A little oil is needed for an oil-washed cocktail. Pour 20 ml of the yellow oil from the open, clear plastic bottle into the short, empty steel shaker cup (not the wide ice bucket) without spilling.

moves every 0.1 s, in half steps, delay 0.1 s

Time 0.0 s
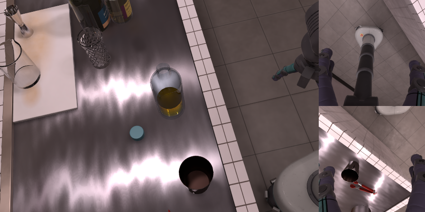C563 R551647331500600500583500444083t500450596i508549597m492549597e594569335 L589632277500600500417500556083t500550596i508451597m492451597e645590270

hold
R493508502500496503500
R483520507502488510500
R472534510502478515500
R464544510503470521500e456508498
R454552512506464527500e445516496
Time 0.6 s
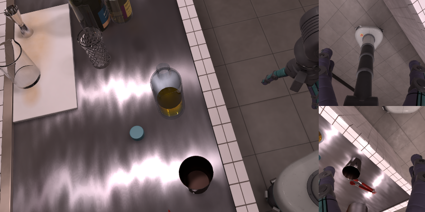C563 R546652333491600500589508455083t500450596i508549597m492549597e590569335 L589632276500600500417500556083t500550596i508451597m492451597e645590270

R444560517509458532500e423518508
R442562520513456533500
R442560520515456535500
R444558520517456534500
R449554521522458536500e418554529
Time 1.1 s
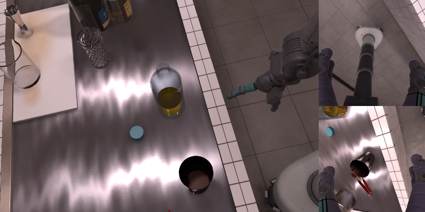C563 R530669337462592501592538495083t500450596i508549597m492549597e567575340 L589632277500600500417500556083t500550596i508451597m492451597e645590270

R452550521525458535500
R453546522527460535500
R457544524529462534500
R463540523532464534500
R467538524534468534500
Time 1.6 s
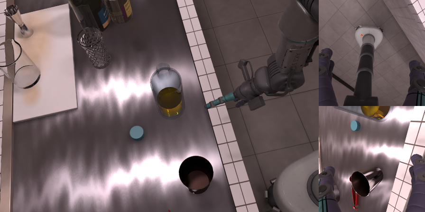C563 R516683344431572502565561545083t500450596i508549597m492549597e549597339 L589632277500600500417500556083t500550596i508451597m492451597e645590270

R470536524536470535500
R474534525537472533500
R480530528539474532500
R485528529541476532500
R490528529543478533500
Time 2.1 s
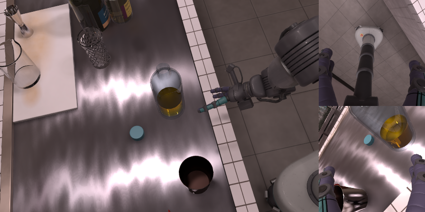C563 R509691351413549503533555576083t500450596i508549597m492549597e547616330 L589632276500600500417500556083t500550596i508451597m492451597e645590270

R495526530544482534500
R499526531546486533500
R503524530546490530500
R506520527541492529500e521572513
R508516524537494525500e518560519
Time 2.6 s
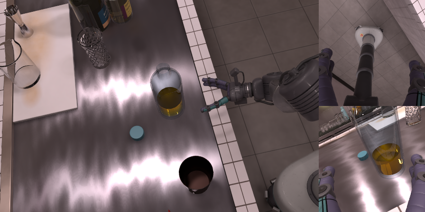C563 R508698359402518504508523597083t500450596i508549597m492549597e553641327 L589632276500600500417500556083t500550596i508451597m492451597e645590270

R507514522532498521500e517548518
R507512517524498516500
R505508510515500511500
R503502505507500507500
R503500503503500503500
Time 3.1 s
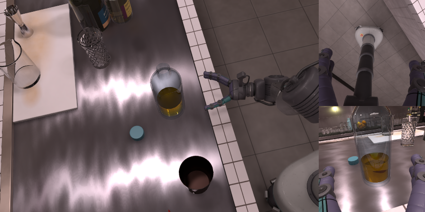C563 R510701363400501504504501600083t500450596i508549597m492549597e557654332 L589632276500600500417500556083t500550596i508451597m492451597e645590270

hold
R500500500
hold
R489502501
R473506503
R456510504
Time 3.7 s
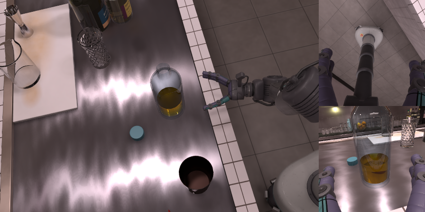C563 R508702363400500503503500600083t500450596i508549597m492549597e557654332 L589632276500600500417500556083t500550596i508451597m492451597e645590270

R444512506
R435512506
R432510504
R438506503
R449502503
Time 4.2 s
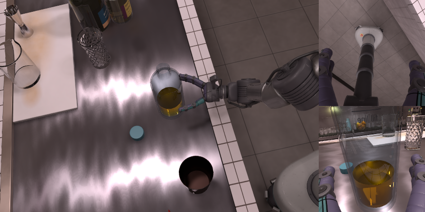C563 R490705365400500503503500600083t500450596i508549597m492549597e554658342 L589632277500600500417500556083t500550596i508451597m492451597e645590270

R463500502
R476500500
R489500501
R496500502
hold
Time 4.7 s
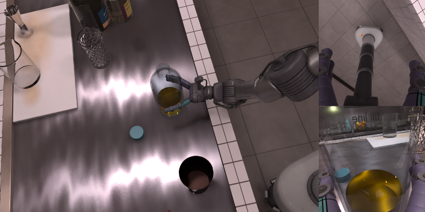C563 R484705365400500503503500600083t500450596i508549597m492549597e553659346 L589632276500600500417500556083t500550596i508451597m492451597e645590270

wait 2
Rt500504500i500496500m500496500
Rt500505500i500495500m500495500
Rt500505500
Rt500504500i500496500m500496500
Rt500504500i500496500m500496500
Rt500499500i500499500m500499500
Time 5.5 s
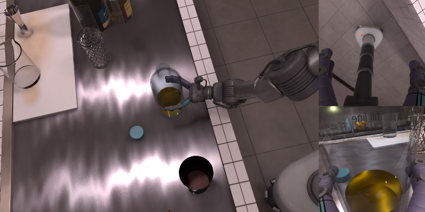C563 R484705365400500503503500600077t500455596i508544597m492544597e553659346 L589632277500600500417500556083t500550596i508451597m492451597e645590270

Rt500509502i500493502m500493502
Rt500520503i500485503m500485503
Rt500527501i500480502m500480502
Rt500525501
Rt500525500i500479501m500479501
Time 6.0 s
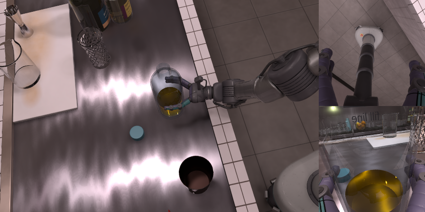C563 R484705365400500503503500600073t500458597i508543597m492543597e553659346 L589632276500600500417500556083t500550596i508451597m492451597e645590270

Rt500524500
hold
hold
R501482501
R501462499e483464474
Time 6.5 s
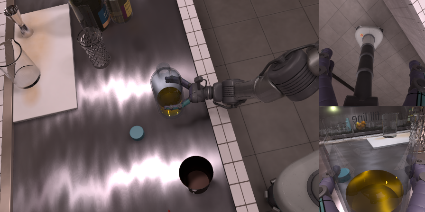C563 R484705365400500504504500600073t500459596i508543597m492543597e553658345 L589632277500600500417500556083t500550596i508451597m492451597e645590270

R504450493504498498500e481450464
R509446487511498494500e486446455
R519460476519496490500e497454452
R524480468528494487500
R525492463532494486500
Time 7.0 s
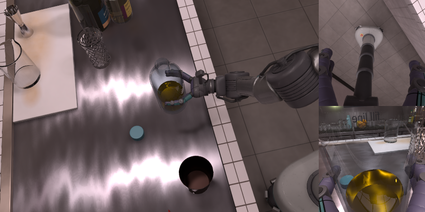C563 R486694362400505502501492600073t500459596i508543597m492543597e550647336 L589632276500600500417500556083t500550596i508451597m492451597e645590270

R526494462530494484500
R528494463530494484500
R528496463532494486500
R528496463530494484500
R526496465530494484500
